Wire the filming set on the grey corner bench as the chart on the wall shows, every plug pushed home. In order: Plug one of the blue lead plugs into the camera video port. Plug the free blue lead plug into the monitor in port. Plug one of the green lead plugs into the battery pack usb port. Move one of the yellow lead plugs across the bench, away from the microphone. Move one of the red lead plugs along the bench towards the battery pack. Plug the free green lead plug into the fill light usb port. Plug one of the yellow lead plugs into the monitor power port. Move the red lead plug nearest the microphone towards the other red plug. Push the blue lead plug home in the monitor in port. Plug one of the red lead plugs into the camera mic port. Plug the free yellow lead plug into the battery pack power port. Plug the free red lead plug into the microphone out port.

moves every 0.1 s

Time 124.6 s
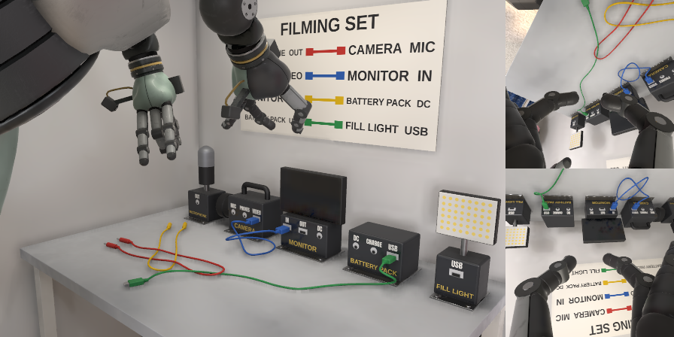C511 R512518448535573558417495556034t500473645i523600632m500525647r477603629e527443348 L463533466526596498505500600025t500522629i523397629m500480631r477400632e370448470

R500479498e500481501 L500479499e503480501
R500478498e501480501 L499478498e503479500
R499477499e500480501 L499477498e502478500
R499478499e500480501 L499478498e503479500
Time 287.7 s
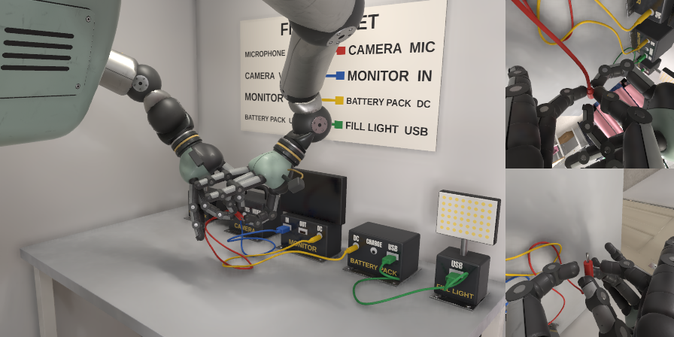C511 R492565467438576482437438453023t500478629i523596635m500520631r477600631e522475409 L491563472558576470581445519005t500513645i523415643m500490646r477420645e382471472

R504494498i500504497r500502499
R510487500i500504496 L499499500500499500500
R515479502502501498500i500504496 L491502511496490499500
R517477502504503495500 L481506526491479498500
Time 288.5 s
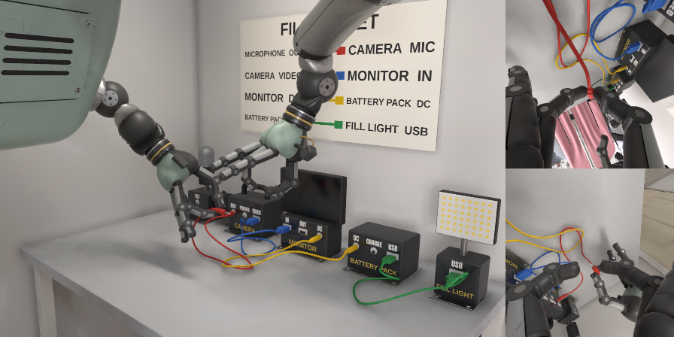C511 R504552471457590500420462453023t500479629i523602629m500520631r477603629e541462398 L478567490570570487560451564005t500513645i523415643m500490646r477420645e365480470

R515482504515510476500 L475508536488470498500
R514483505515511477500e511479488 L474509537489471498500e485511494
R510488503511508484500e504484494 L473509538489471498500
R504494501505503493500 L473509538488470498500
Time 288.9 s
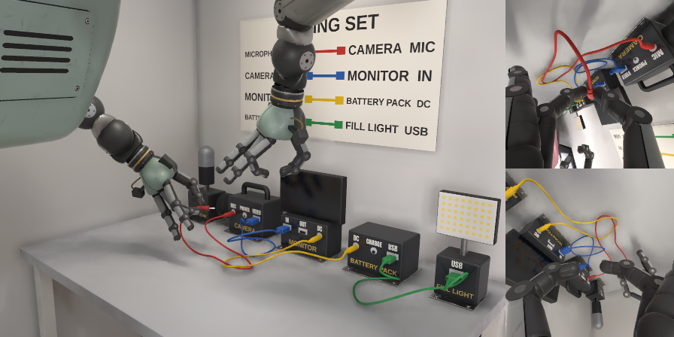C511 R510546473487597522408496461023t500479629i523603629m500520631r477603629e547454391 L468571505573568505529462588005t500513645i523415643m500490646r477420645e356485466

L475509537488471498500
L476508537489471498500
R501500498 L475508536489471498500
L475507536489471498500
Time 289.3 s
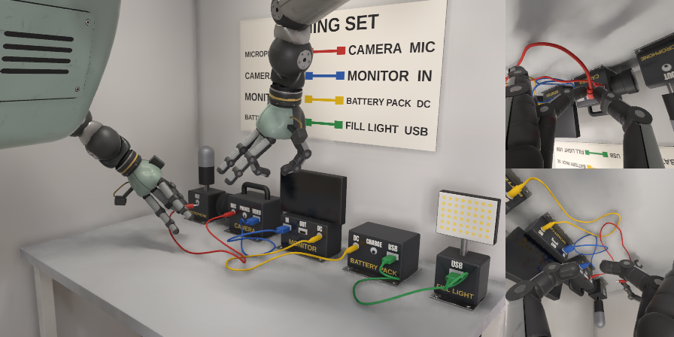C511 R510546474490597524407500462023t500479629i523603629m500520631r477603629e547454391 L457576522569569524486480597005t500513645i523415643m500490646r477420645e352489464

L476507537489471499500
L480508535490473499500
L486510533492478499500
L495512528494484499500
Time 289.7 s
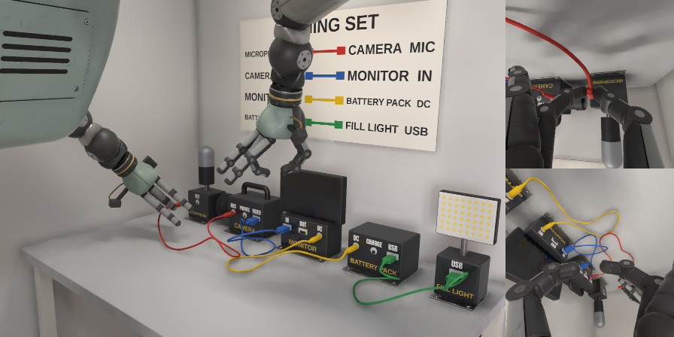C511 R510546474490597524407500462023t500479629i523603629m500520631r477603629e547454391 L446581541556573540445497583005t500513645i523415643m500490646r477420645e357492464

L504512523497491500500
L511512520499496500500
L510508512
L505503503
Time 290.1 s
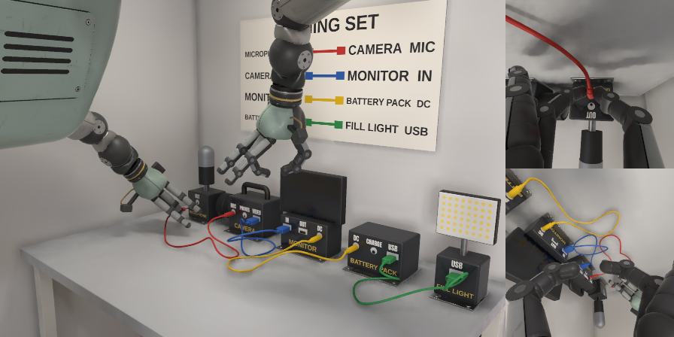C511 R510546474490597524408500462023t500479629i523603629m500520631r477603629e547454391 L449587549553574541438500578005t500513645i523415643m500490646r477420645e369496465

hold
hold
hold
hold
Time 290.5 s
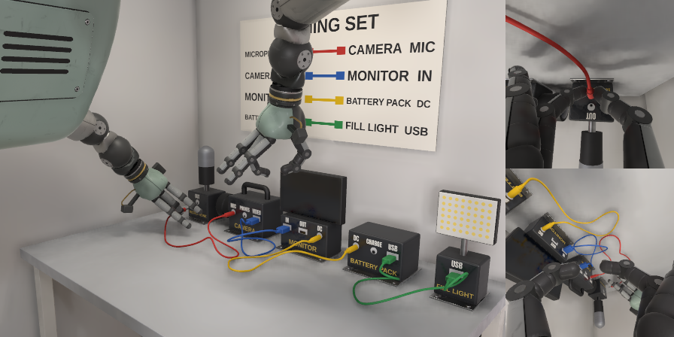C511 R510546474490597524408500462023t500479629i523603629m500520631r477603629e547454391 L448587549552574542438500578005t500513645i523415643m500490646r477420645e369496465

R501500499
R501501499
R501500499
hold
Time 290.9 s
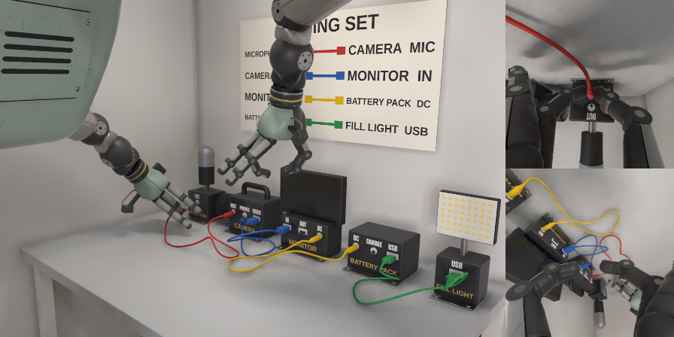C511 R511546474490597524408500462023t500479629i523603629m500520631r477603629e547454391 L449587549552574542438500578005t500513645i523415643m500490646r477420645e369496465

hold
hold
L505495502500499500500t500485493m500521490
L509492505500498500500t500477488i500495496m500532481r500500499
L511491506500498500500t500474485i500495497m500536476
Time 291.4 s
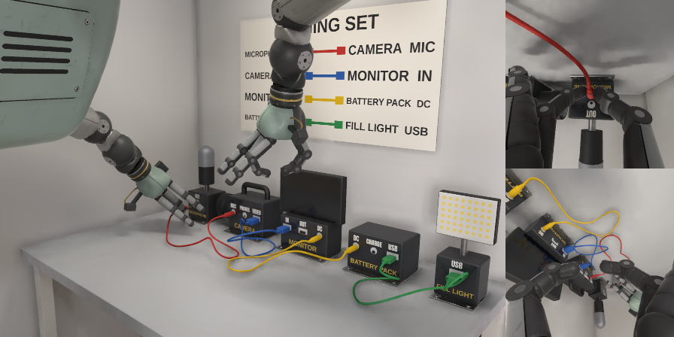C511 R511546474490597524408500462023t500479629i523603629m500520631r477603629e547454391 L450586550552574542437500578005t500513645i523415643m500490646r477420645e371496466

L508494506r500501500
L507496505m500537476
L505498504i500498499
L505498503
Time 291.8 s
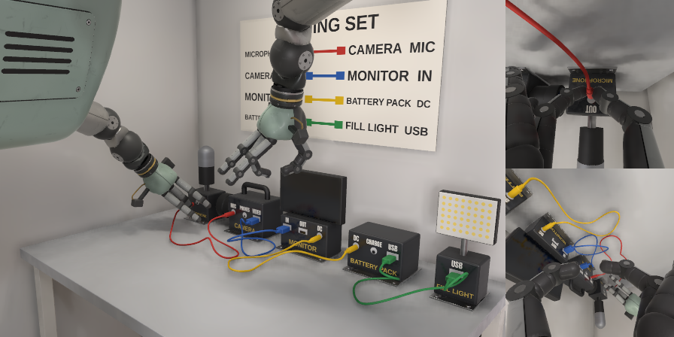C511 R511546474490597524408500462023t500479629i523603629m500520631r477603629e547454391 L453584553551574543436500577004t500512644i523411640m500490646r477421644e377496466

L504498504
L504498504
L505497504
L506497505
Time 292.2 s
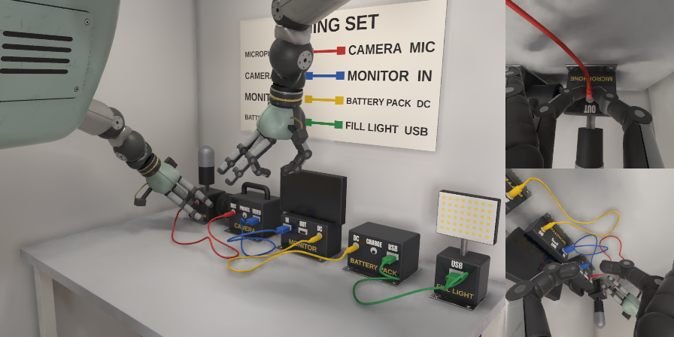C511 R510546474490597524408500462023t500479629i523603629m500520631r477603629e547454391 L455585555551574542436500577004t500511644i523411640m500490646r477422645e381496466

L506498505
L506496505
L507496506
L508497507
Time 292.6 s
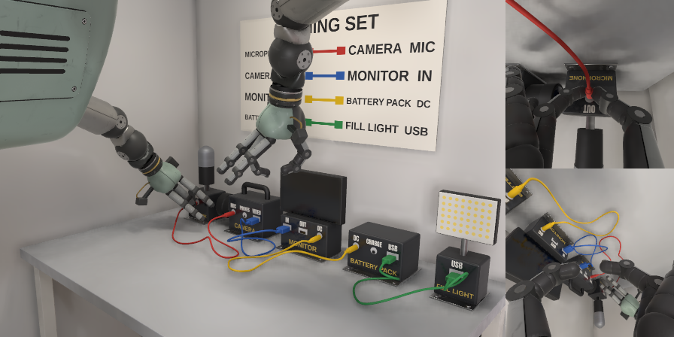C511 R510546474490597524408500462023t500479629i523603629m500520631r477603629e547454391 L455585556551575542436501577004t500511643i523411640m500489646r477422645e385496466

L509496507
L508496506
L508495507
L508495507t500478488m500539475r500501501
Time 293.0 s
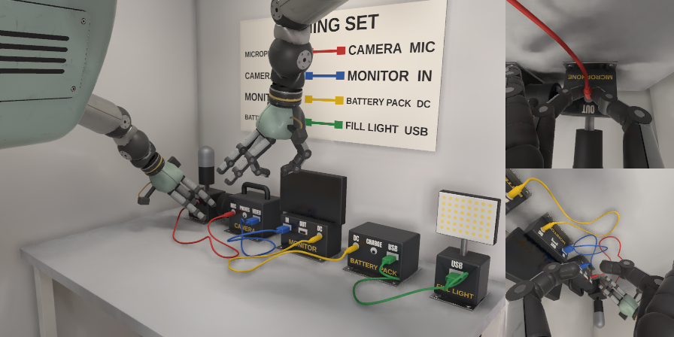C511 R510546474490597524408500462023t500479629i523603629m500520631r477603629e547454392 L456585557551575542436501577003t500509642i523411640m500488646r477422645e390496466

hold
hold
hold
L505496502
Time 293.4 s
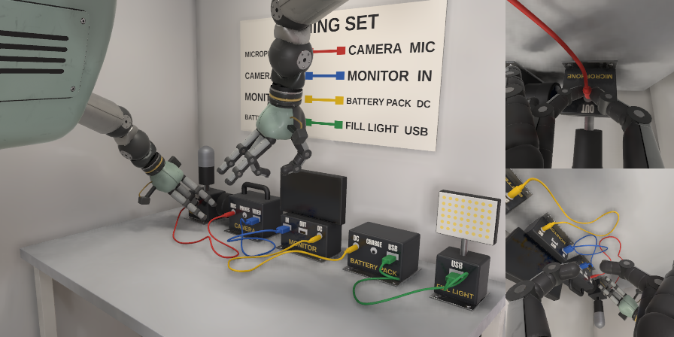C511 R510546474490597524408500462023t500479629i523603629m500520631r477603629e546454392 L456585558551575542436501577003t500508642i523411640m500488646r477422645e391496466

L503497499
L501498497
L499498495
R500499498 L500498495
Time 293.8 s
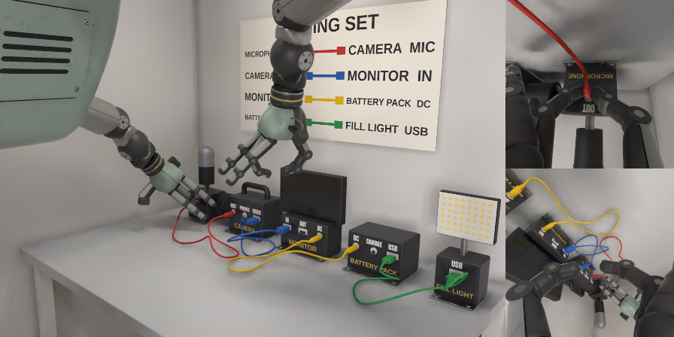C511 R511546474490597523407500462023t500479629i523603629m500520631r477603629e547454391 L456585557551575543436500577003t500509642i523411640m500488647r477423646e385496466

hold
L500498496t500480490m500536478
L500498496t500481490i500501500m500535479
Lt500485493m500529484r500501500
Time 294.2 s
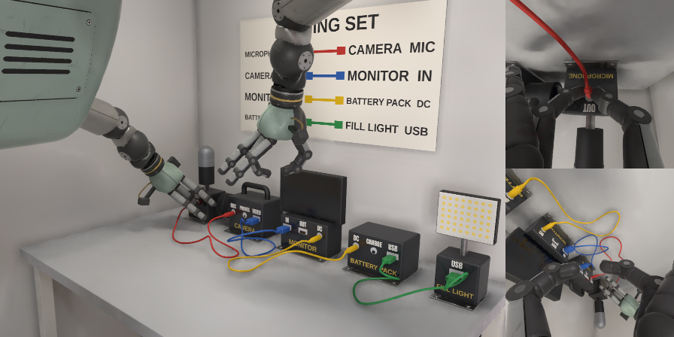C511 R511546474490597524407500462023t500479629i523603629m500520631r477603629e547454391 L456585557551574543436500577004t500510643i523412640m500488647r477423646e384496466

Lt500487494m500524488
L500498497t500495498i500499500m500509497r500499500
Lt500500499m500500499r500499500
L500498498t500501500m500500499
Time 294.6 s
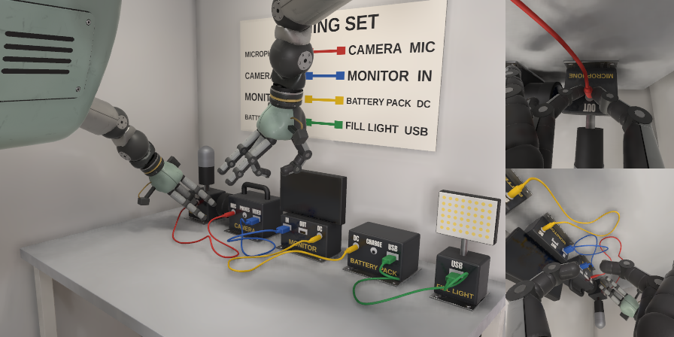C511 R511546474490597524408500462023t500479629i523603629m500520631r477603629e547454391 L456584557551574543436500577007t500511643i523411640m500487647r477422646e384496466

Lm500500499
L500497497t500501500m500500499
L498494495t500503500m500498500
L495487487t500507500i500495497m500494500r500492496
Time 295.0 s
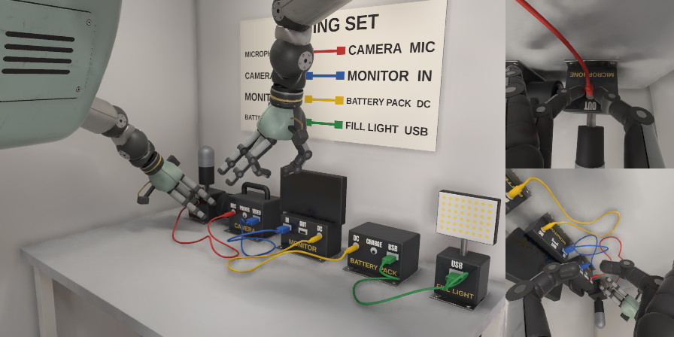C511 R511546474490597524408500462023t500479629i523603629m500520631r477603629e547454391 L456583556551574543436500577011t500513644i523411640m500485647r477422646e383496467

L493480479t500504500i500494496m500498500r500487493e466488503
L496474471t500506501m500496500r500483489
L502470464500500500500t500507501i500491493m500495500r500485489
L506468461i500492493r500489492
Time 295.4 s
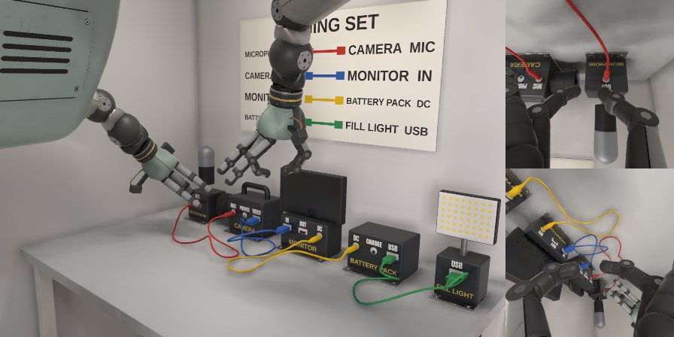C511 R510546474490597524408500462023t500479629i523603629m500520631r477603629e547454391 L455573546551574543436500577020t500519644i523405636m500481647r477406636e365490467

L508466462t500503501i500493494m500499500r500492494
L507462470t500504501m500497500r500495496
L505457479t500507501m500494500
L502471489t500510500i500496496m500491500
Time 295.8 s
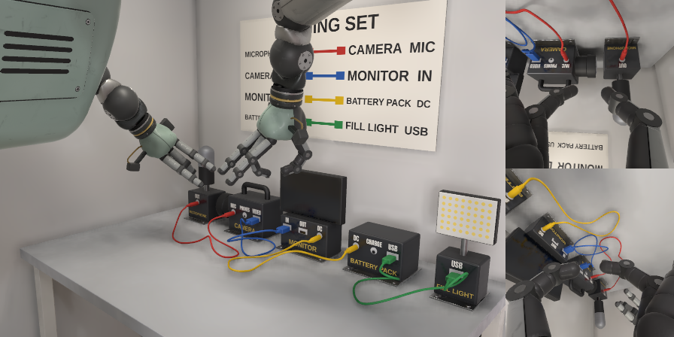C511 R511546474490597524408500462023t500479629i523603629m500520631r477603629e547454391 L458555533551574543436500577033t500526645i523401632m500475647r477398630e356484466

L500489496t500512500m500489500
Lt500510500i500496496m500491500
Li500498498
hold
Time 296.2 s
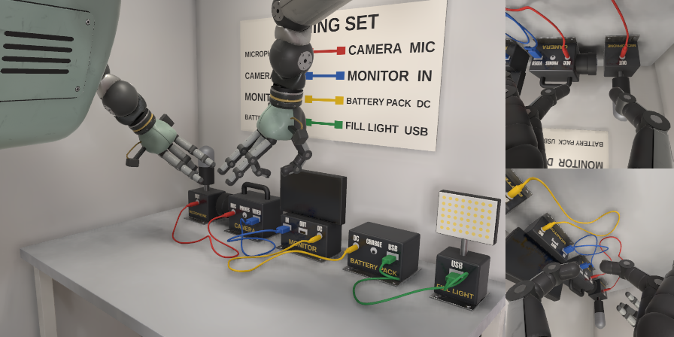C511 R511546474490597524408500462023t500479629i523603629m500520631r477603629e547454391 L458554533551574543436500577053t500536645i523402633m500465647r477398629e355483466

hold
Li500498498
Li500495496
hold
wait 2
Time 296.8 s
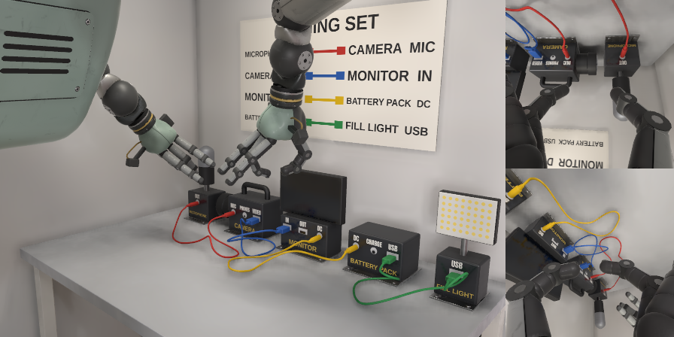C511 R511546474490597524408500462023t500479629i523603629m500520631r477603629e547454391 L458554533551574543436500577054t500537645i523399631m500465647r477398629e355483466

Li500498498
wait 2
Li500497498
hold
Li500498498
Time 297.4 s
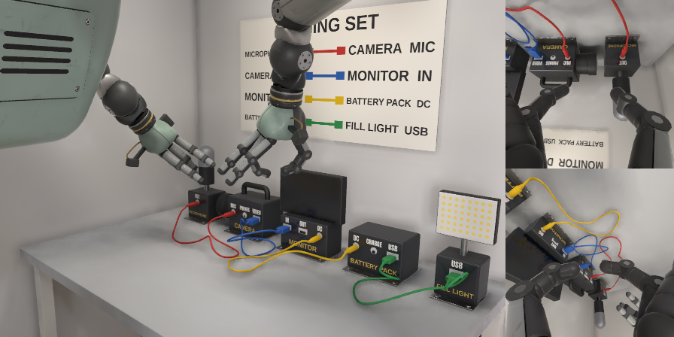C511 R511546474490597524408500462023t500479629i523603629m500520631r477603629e547454391 L458554533551574543436500577054t500537645i523398630m500465647r477398629e355483466

done
